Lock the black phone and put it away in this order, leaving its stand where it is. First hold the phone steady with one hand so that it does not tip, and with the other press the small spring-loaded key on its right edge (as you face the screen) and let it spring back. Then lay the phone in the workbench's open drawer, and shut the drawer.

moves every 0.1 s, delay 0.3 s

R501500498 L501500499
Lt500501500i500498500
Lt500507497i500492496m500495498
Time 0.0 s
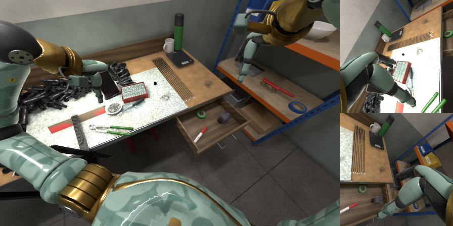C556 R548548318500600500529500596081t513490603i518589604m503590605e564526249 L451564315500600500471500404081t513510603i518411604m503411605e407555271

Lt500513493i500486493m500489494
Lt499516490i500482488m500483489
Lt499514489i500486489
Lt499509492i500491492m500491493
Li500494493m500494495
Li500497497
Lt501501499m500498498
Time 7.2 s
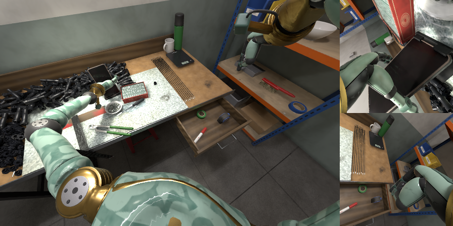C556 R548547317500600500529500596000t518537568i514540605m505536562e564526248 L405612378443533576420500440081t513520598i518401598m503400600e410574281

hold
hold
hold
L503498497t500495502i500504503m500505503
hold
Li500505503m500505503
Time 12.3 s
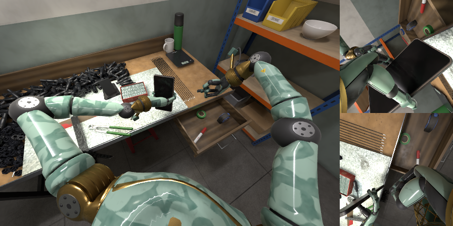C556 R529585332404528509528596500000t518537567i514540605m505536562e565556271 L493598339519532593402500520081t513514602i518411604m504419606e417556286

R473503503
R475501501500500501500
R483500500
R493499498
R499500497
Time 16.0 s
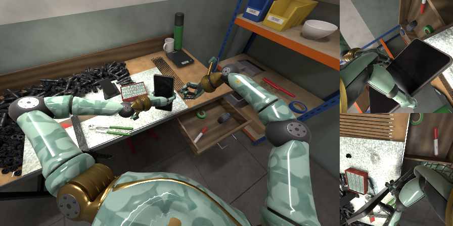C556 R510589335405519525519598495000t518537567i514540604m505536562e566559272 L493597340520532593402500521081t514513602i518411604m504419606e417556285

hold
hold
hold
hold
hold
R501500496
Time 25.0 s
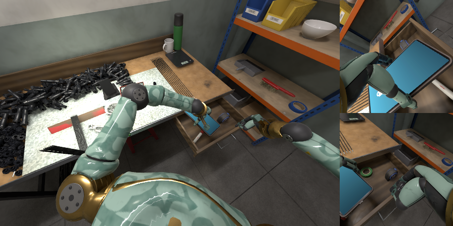C556 R574613305453587513557519580000t518537568i514541604m505536562e600566227 L541628323496600499424496435081t514514602i517411604m503419606e475558298

R507516489509492487500 L493531506
R507516489509492487500 L489525511
R506516489510491488500 L485518515
R506516489510491487500 L483512518
R506517488509492487500 L482508520t497491502m501507500
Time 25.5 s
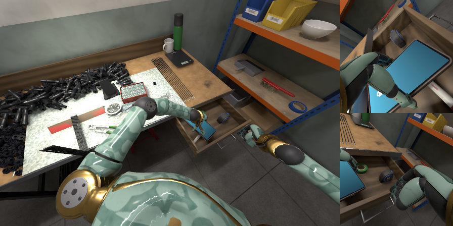C556 R578622300472593524544491589000t518537568i514541604m505536562e601572218 L541647325497600496425495434081t514514602i517411604m503419606e479572299

R507517489509491487500 L482506520501499500500
R508516489510491487500 L485503516503499502500
R507516489509491487500 L488501511505500505500
R506515490508492489500 L492503506506500505500
R504512491507493491500 L494506503506500504500
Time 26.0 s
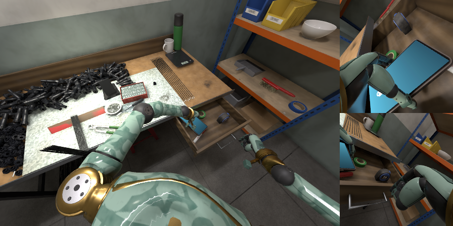C556 R583631295489592537524466591000t518537568i514541604m505536562e600575210 L533654336498600496425496433081t513514602i517412604m504419606e475580300

R502508494505495493500 L496508501
R501504497503497495500 L498508498501500501500
R500501498 L498508497
L498506498
L498502498
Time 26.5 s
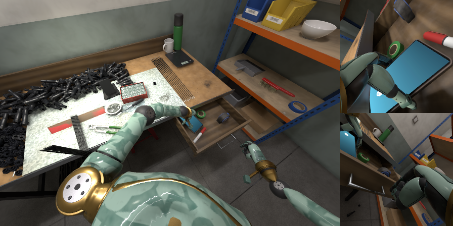C556 R587639290500587549504451587000t518537568i514541604m505536562e599577209 L529657341490599505426496433081t512514602i518412604m504419606e476582299

L498500497
hold
hold
hold
hold
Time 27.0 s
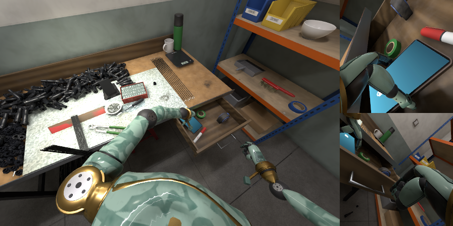C556 R587639290501587550502450587000t518537568i514541604m505536562e599577209 L529660342490599505426496433081t512514602i518412604m504419606e477585298

R498499501
R497499502
Lt500491502
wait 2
Lt499494501i500508502m500504500
Lt499497500i500505501m500503500
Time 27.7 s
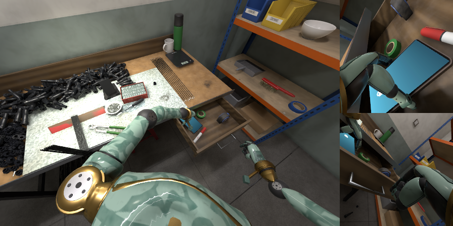C556 R587639291501587550503450587000t518537568i514541604m505536562e600577210 L529660342490599505426496433081t513514602i518412604m504420606e477586298

Lt499499499i500503501m500502500
Lt499500499i500502500m500501500
Lt499501499i500501500
Lt499501500i500499500
Li500498500m501500500
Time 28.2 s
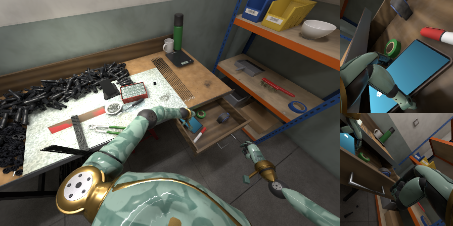C556 R587639291501587550502450587000t518537568i514541604m505536562e600577210 L529660341490599505426496433081t513515600i518411604m503420606e477586298

Lt500496502i500502501m500503500
L498500497i500503501
Li500502501
Lt500498501m500501500
Lt500501500i500497499m500496499
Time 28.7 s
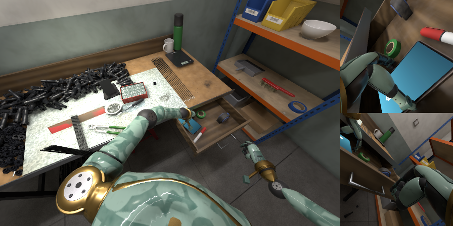C556 R587639291501587550502450587000t518537568i514541604m505536562e600577210 L529660341490599505426496433081t512515601i518412604m504421605e477585298

Lt500504498i500492496m500488497
Lt500505497i500490494m500483495
Lt500505497i500492495m500485495
Li500495497m500491497
L498499498t501501499
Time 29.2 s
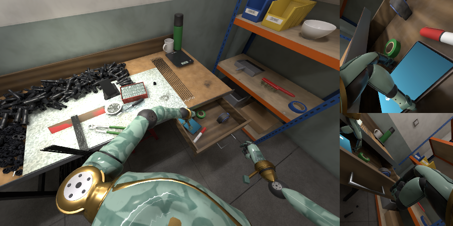C556 R587639291501587550502450587000t518537568i514541604m505536562e600577210 L529660341490599505426495433081t512516600i518408603m503413604e477585298

hold
hold
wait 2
L498495498
L499490497
L500484495
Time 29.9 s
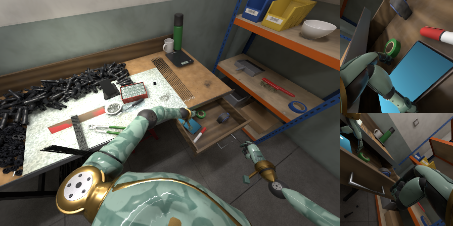C556 R587639291501587550502450587000t518537568i514541604m505536562e600577209 L529661341490599505426496433081t513519598i518402599m503401600e477586298

R499500499 L502478492
R499503499 L505472488
R498508500 L508467485
R498515501 L506461487
R499521501 L502457492
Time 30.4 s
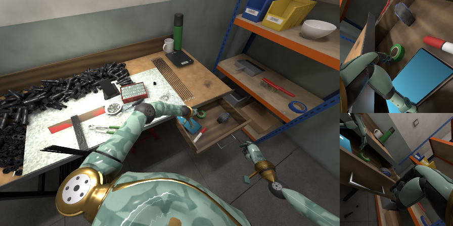C556 R587640290501587550502450587000t518537568i514541604m505536562e600577209 L530653339490599505426496433081t513520598i518402599m503401600e476579300

R498525501 L499455496
R497525501 L497455498
R496523503 L495461500
R496519505 L494469502
R496512506 L495478502
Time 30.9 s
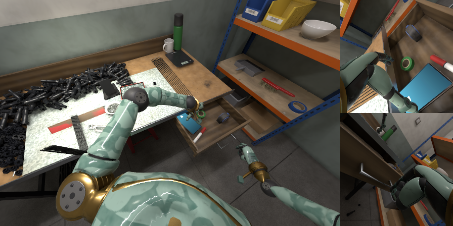C556 R586650291501587550502450587000t518537568i514541604m505536562e600580218 L533630335490599505426496433081t513520598i518402599m503401600e474562300

R496506505 L497487500
R497502503 L498494499
hold
hold
hold
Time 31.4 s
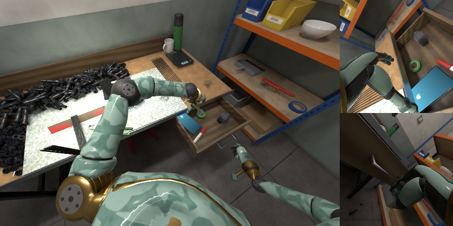C556 R585658294501587550502450587000t518537568i514541604m505536562e599585228 L532617336490599505426496433081t513520598i518402599m503401600e469554299

hold
hold
L497501499
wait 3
R496500503
R493500506
R491500509
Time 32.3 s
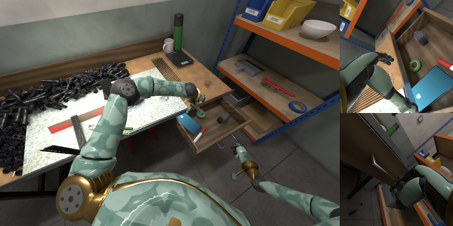C556 R585658294501587550502450587000t518537568i514541604m505536562e599585228 L531617336490599505426496433081t513520598i518402599m503401600e469554299

R489500511
R489500512
R487499515i500501501
R484499523i499503501
R481499530i500502501
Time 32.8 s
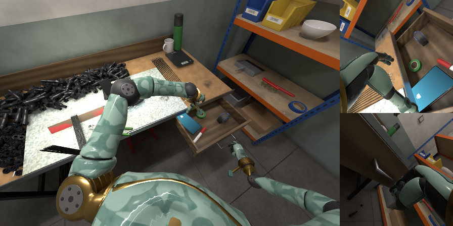C556 R582658298501587550503450587000t518537568i515539604m505536562e598586232 L531617337490599505426496433081t513520598i518402599m503401600e469554299

R478499535e487509527
R477499537
R477499537i499503501
R478498537i499504501
R478498537
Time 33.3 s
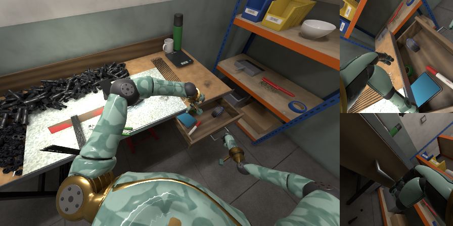C556 R574658312501587550503450587000t518537567i515538604m505536562e593589243 L531617337490599505426496433081t513520598i518402599m503401600e468554300

R478498538501500500500
R477498537
R478498535i499507502
R482498528
R486498520i499507502
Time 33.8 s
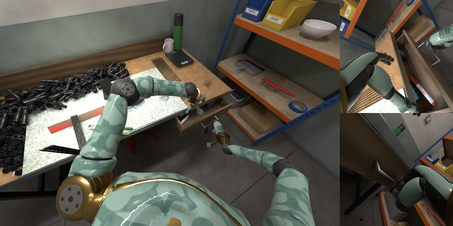C556 R563658332501587550503450587000t518537567i515537604m505536562e582592258 L531617337490599505426496433081t513520598i518402599m503401600e469554299

R490498515i499505502
R492498512i499506502
R493498511
R493498511
R493498510
